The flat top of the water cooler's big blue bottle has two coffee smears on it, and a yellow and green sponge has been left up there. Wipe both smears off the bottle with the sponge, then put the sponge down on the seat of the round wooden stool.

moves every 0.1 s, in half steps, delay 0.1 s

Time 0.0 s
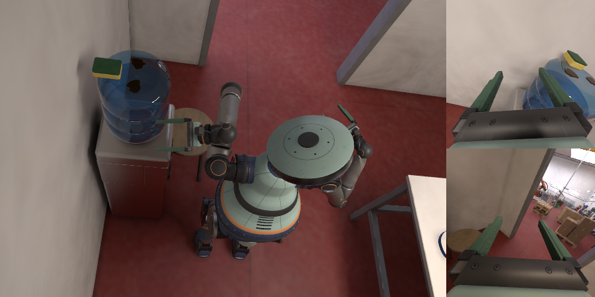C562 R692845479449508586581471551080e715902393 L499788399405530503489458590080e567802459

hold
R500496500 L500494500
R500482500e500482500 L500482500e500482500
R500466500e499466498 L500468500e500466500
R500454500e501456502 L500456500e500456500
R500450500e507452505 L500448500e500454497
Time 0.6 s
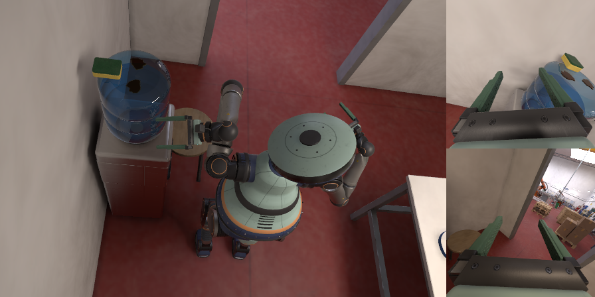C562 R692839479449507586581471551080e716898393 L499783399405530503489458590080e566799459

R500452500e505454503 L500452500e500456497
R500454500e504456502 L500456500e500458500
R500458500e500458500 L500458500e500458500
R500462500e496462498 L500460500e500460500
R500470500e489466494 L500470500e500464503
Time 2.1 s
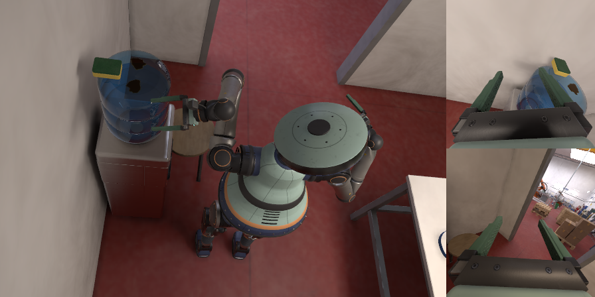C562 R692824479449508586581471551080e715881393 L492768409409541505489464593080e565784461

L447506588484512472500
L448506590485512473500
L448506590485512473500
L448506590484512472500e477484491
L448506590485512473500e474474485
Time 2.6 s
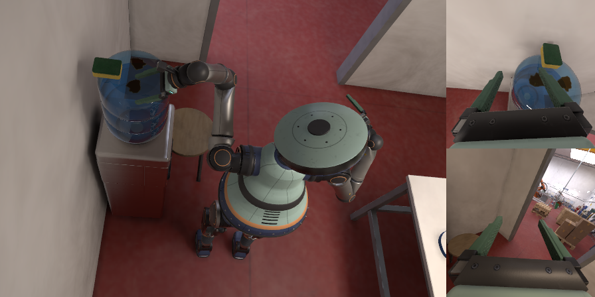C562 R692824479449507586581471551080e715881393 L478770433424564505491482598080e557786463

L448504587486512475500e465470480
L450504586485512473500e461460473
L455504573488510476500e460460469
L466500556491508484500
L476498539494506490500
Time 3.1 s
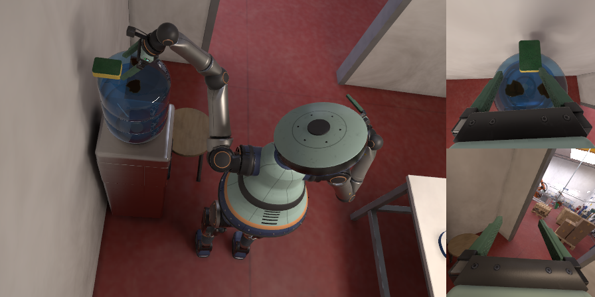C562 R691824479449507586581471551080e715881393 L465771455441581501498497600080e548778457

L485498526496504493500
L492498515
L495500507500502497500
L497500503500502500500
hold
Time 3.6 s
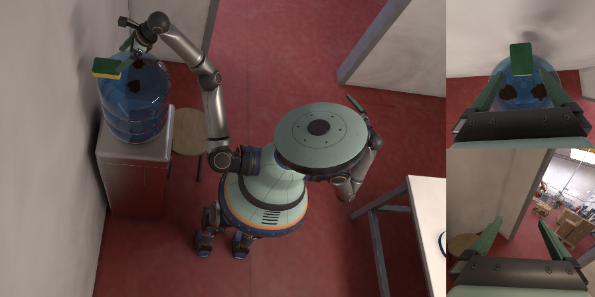C562 R692824479449507586581471551080e715881393 L462771460446584500500500600080e541775453

hold
L489512502502500499500
L473526502500502497500
L460542503500502494500
L454550505500502494500
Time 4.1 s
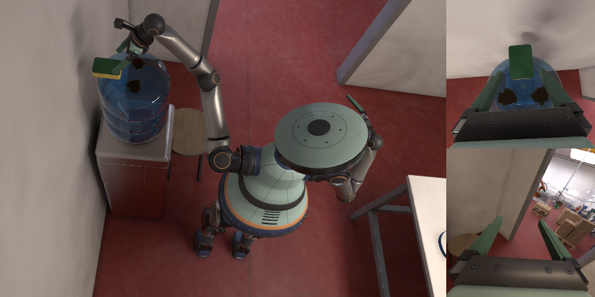C562 R692824479449507586581471551080e715881393 L458775461447585501502500600080e540775453

L463544503
L474534501
L486524499
L492516499500500500462
L493510501
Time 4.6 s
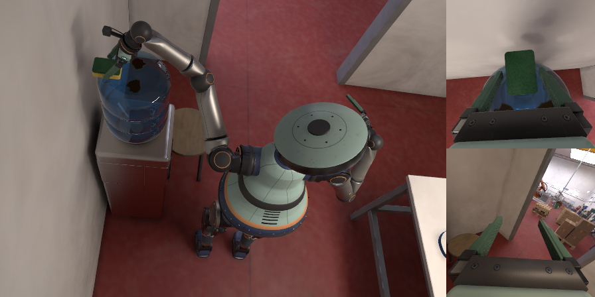C562 R692824479449508586581471551080e715881393 L450785461449586502502500600080e535780454

L496506501
hold
L500502500
hold
hold
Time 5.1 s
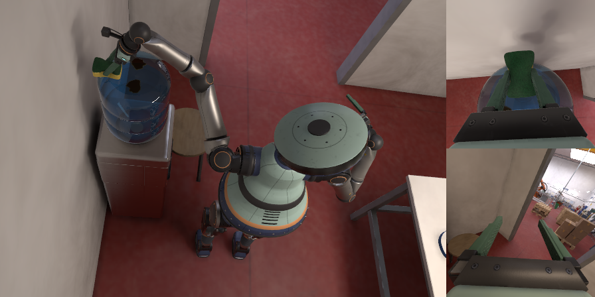C562 R692824479449507586581471551080e715881393 L450786461449586502502500600044e535781455

hold
L500502500
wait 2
L509492498
L522482495
L544482478
L565486459
L575492449
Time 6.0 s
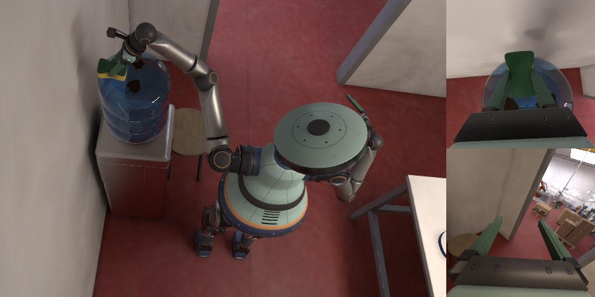C562 R691824479449508586581471551080e715881393 L456783458449586502502499600044e538780455

L573500447e570494511
L560502453
L547502462
L529502475
L515502487
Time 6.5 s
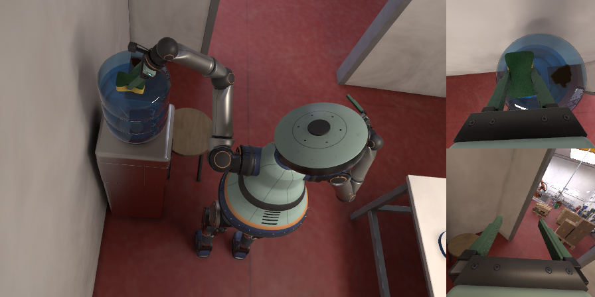C562 R692824479449508586581471551080e715881393 L472783446448586502502499600043e554779458

L507500496
hold
hold
hold
L499512498
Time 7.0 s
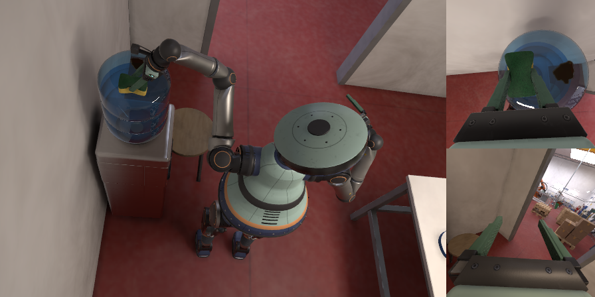C562 R692824479449508586581471551080e715881393 L474783445449586501502500600043e555779459

L499522498
L500522500
L501516502
L500512513
L501510526
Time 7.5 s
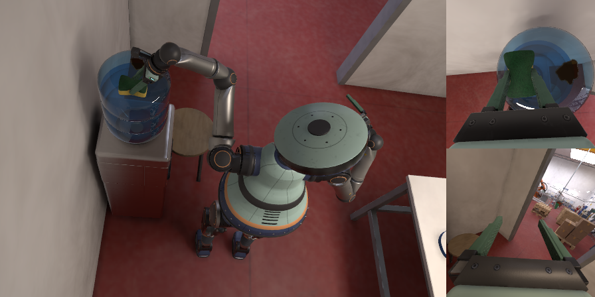C562 R692824479449507586581471551080e715881393 L474786445448586502502499600044e556782460

R498500501 L503508540499502498500
L503506550
L503506556
L503506556
L503506556
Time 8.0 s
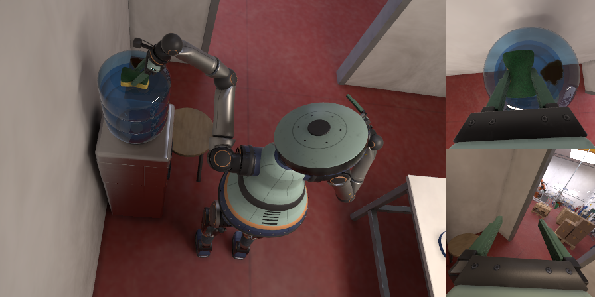C562 R692824479449507586581471551080e715881393 L474787456448586501503500600044e557784461

L503504556
L501504557
L503506556
L503506556
L503502553
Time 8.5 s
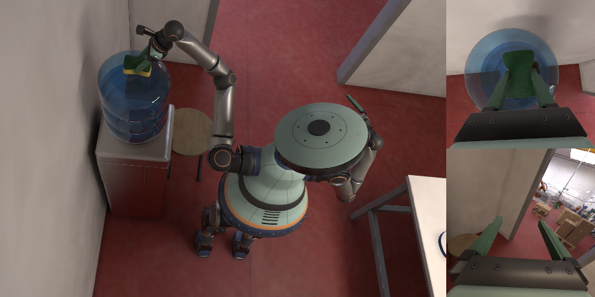C562 R692824479449507586581471551080e715881393 L475787470448586501503500600044e557786462

L501486541e492482491
L503470531e491464481
L513458539502504499500e489460475
L527456556500510500500
L541474575500518500500
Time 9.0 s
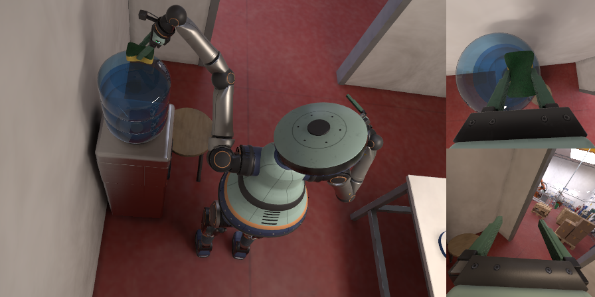C562 R692824479449507586581471551080e715881393 L478780481449586502505500600044e554780459

L552498588500522500500
L558516592502522499500
L559528589502522499500
L556540589499522498500
L552550585499520498500
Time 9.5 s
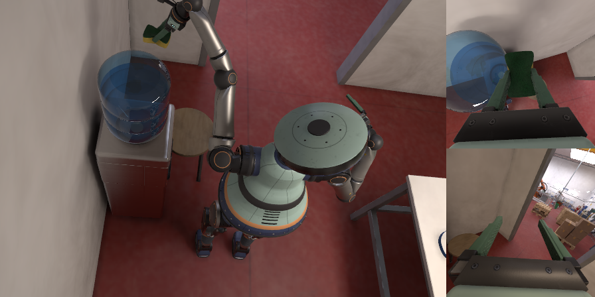C562 R692824479449507586581471551080e715881393 L492782504451586512524500597043e556779458

L547556579502518499500
L545562577502518499500
L544568573500516500500
L540574568500516500500
L541578565502516499500
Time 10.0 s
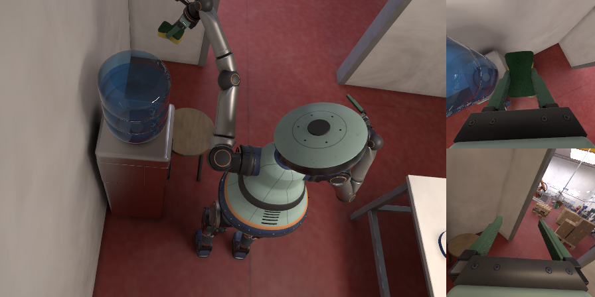C562 R691824479449508586581471551080e715881393 L505799525454587519540501592043e561787463

L539582561502514499500
L538584557500514500500
L534584552499514498500
L527574540500512500500
L520560530500508500500
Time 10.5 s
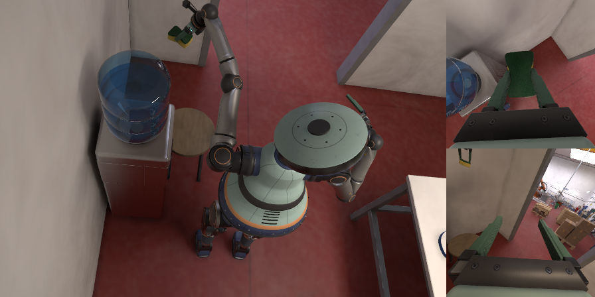C562 R692824479449508586581471551080e715881393 L515821541458587524552501586043e566799467

L517542520500506500500
L510528512
L505514506502502499500
hold
hold
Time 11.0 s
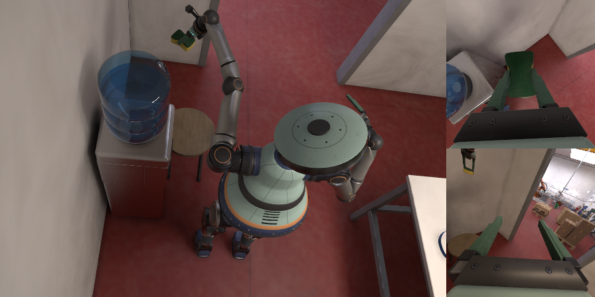C562 R692824479449508586581471551080e715881393 L518830545459587527555500583043e569804468

L507518508500502500500
L513542515500506500500
L521568524500508500500
L525584529500510500500
L526596527500510500500
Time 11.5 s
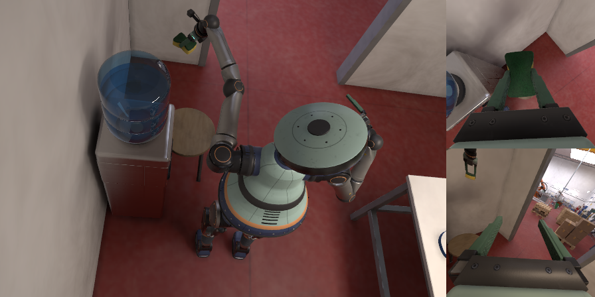C562 R692824479449508586581471551080e715881393 L521841549461587529559500581043e570808468

L525596523500510500500
L526598518500510500500
L525598513500510500500
L522600510500510500500e510554497
L521600509500510500500e506554495
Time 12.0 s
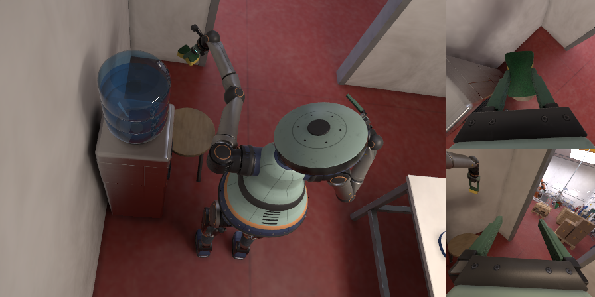C562 R692824479449508586581471551080e715881393 L528867554464588532566500575043e574822468

L521600503500510500500e509552492
L520598499500510500500e509552489
L518596493500508500500
L518600490500508500500
L517600486500510500500
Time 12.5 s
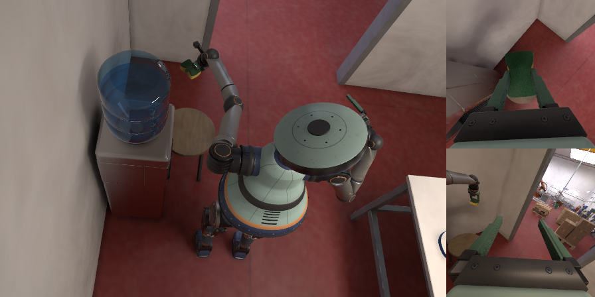C562 R692824479449508586581471551080e715881393 L534894554467588534572501569043e576836466

L516600481500510500500
L514596477500508500500
L513598473500508500500
L512594468502508499500
L511594464500508500500
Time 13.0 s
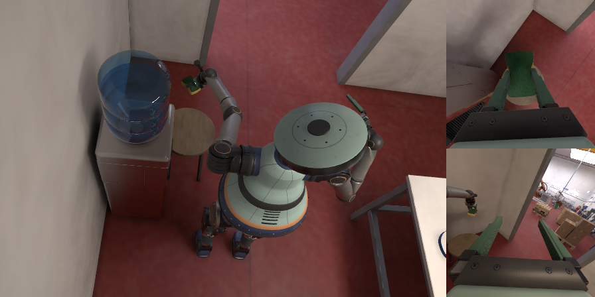C562 R692824479449508586581471551080e715881393 L538921548470588537578500563043e578849461

L511592461500508500500
L510592457500508500500
L509590452500508500500
L508586451500508500500
L507572457500506500500
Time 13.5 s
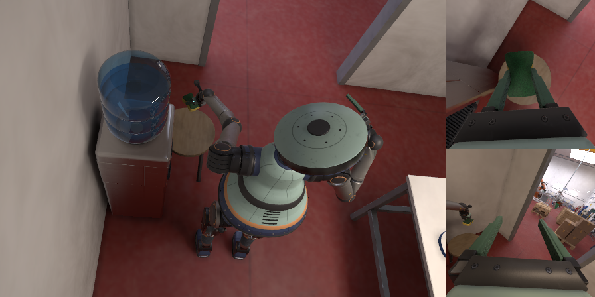C562 R692824479449508586581471551080e715881393 L541946537473588539583500557043e579860454

L507554465500504500500
L503538473499504498500
L501526480
L499514490
L500508494
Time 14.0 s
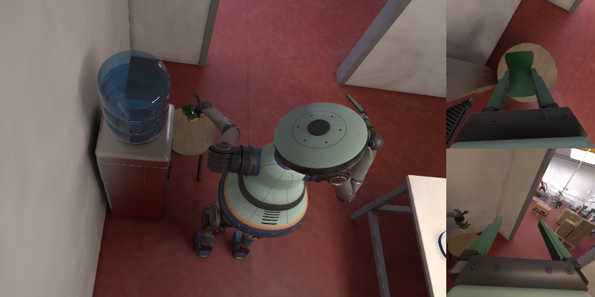C562 R691824479449508586581471551080e715881393 L542958529475588540584500554043e579866449

hold
hold
hold
R500502500 L500502500
R500508500e499508498 L500508500e503504503
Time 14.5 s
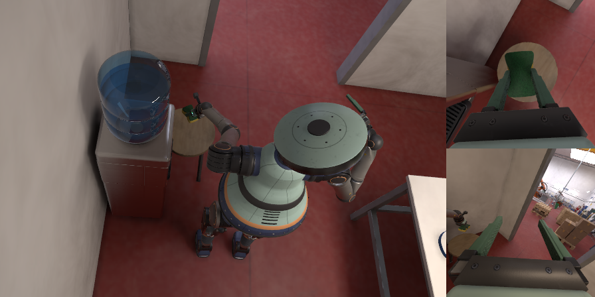C562 R692824479449507586581471551080e715881393 L542959528475588539584500554043e579867449

R500518500e500518500 L500518500e503514503
R500530500e501530502 L501528502e503528500
R500538500e501538502 L501536502e503538500
R500546500e499544498 L500546500e499544498
R500552500e492548494 L500554500e490548501
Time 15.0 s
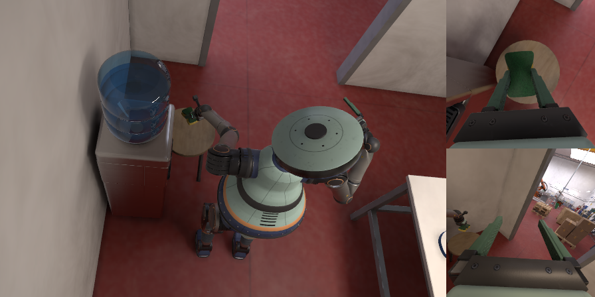C562 R691831479449508586581471551080e715887393 L542966528475588539584500554043e579872449

R500552500e489548494 L500554500e487546500
R500548500e495544497 L500548500e494544500
R500542500e500542500 L500542500e502542499
R500540500e501540502 L500542500e502542499
R500540500e503540503 L500540500e504542499
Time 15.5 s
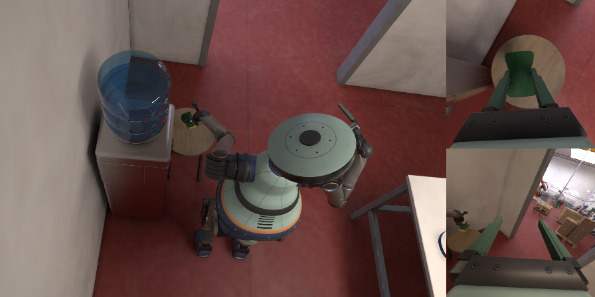C562 R691844479449507586581471551080e713899391 L542979528475588540584500554043e577884449

R500540500e501540502 L498540501e503540500
R500542500e500542500 L501542502e500542500
R500546500e499544498 L500546500e499544498
R500542500e501542502 L500542500e504542499
R500540500e501542502 L500540500e504542499
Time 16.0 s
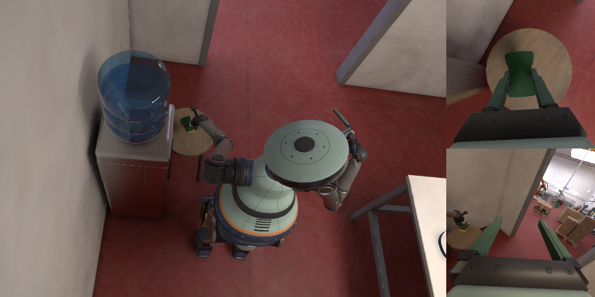C562 R691856479449508586581471551080e713911392 L542991528475588539584500554043e577896449

R500542500e500542500 L500542500e502542499
R500544500e499542498 L500544500e500542500
R500542500e500542500 L500542500e502542499
R500544500e500542500 L500542500e502544499
R500542500e500542500 L500542500e500542500
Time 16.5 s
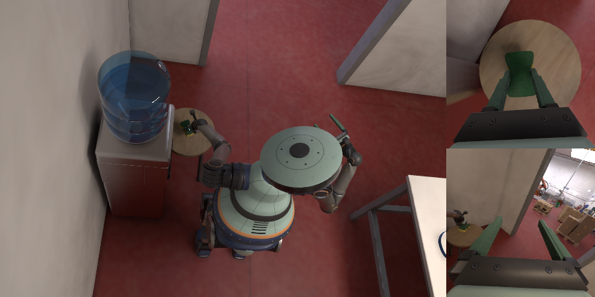C562 R691867479449507586581471551080e714923392 L542999528475588540584500554043e577908449

R500542500e500542500 L500544500e500542500
R500540500e501542502 L500542500e503542500
R500542500e500542500 L500542500e502542499
R500540500e503540500 L500540500e503540500
R500534500e508536503 L500532500e510538499
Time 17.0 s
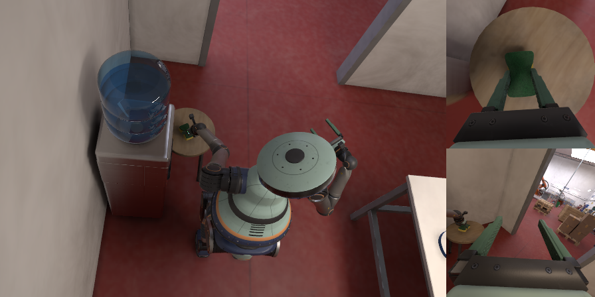C562 R691879479449507586581471551080e714934392 L542999528475588540584500554043e577919449

R500524500e511528506 L501522502e513530500
R500512500e507516505 L503514500e507516499
L502510499500500500500
hold
hold
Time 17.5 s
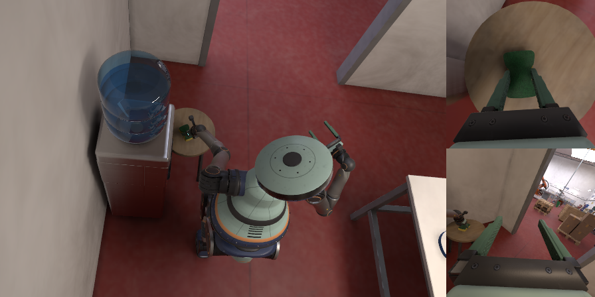C562 R692883479449507586581471551080e715940393 L542999529475588540584500554044e580925449

hold
hold
hold
L500506497e498490510
Le499482517
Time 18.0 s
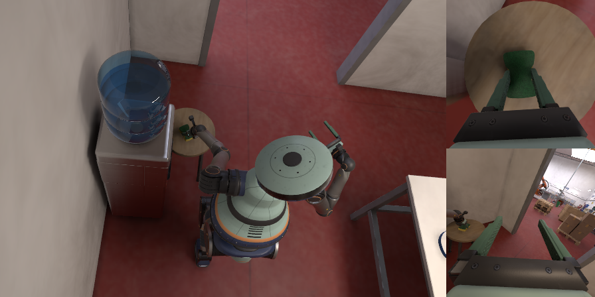C562 R692883479449507586581471551080e715940393 L542999529475588540584500554044e579925449

L500506497e499482517
L500508497e496484517
L502508496e495484515
L502508496497500500500e492484515
Le490484513
